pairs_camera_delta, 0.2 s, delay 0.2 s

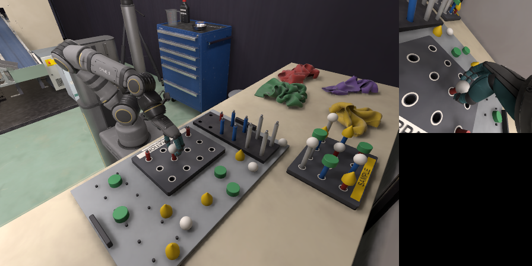R -83 49 654, 0 79 61, 70 43 -56, 33, tips 13 17 105, 20 62 106, 5 62 106. Base. Camera 514, -1 -79 -61

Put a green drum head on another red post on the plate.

position x=+0 y=-4 z=-3 grip=+7 thumb thumb_x=+0 thumb_y=-3 thumb_z=+0 index index_x=+0 index_y=+4 index_z=+0 middle middle_x=+0 middle_y=+3 middle_z=+0
